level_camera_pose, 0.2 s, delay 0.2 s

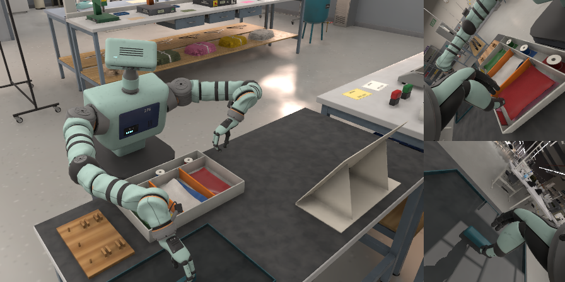R -82 785 659, 0 100 0, 64 0 -77, 48, tips 13 9 104, 18 70 105, 3 70 105. L 35 687 1153, 0 100 -1, 78 0 63, 17, tips 12 -24 104, 18 -54 105, 3 -55 105. Base. Camera 856, 0 50 87, 100 0 0
R480696415500600500564500423048t500500500i500500500m500500500 L509672538500600499578500563017t500500500i500500500m500500500 B500500500

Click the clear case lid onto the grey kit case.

R480698415500600500564500423036t500506500i500495500m500495500 L509672538500600500578500563017
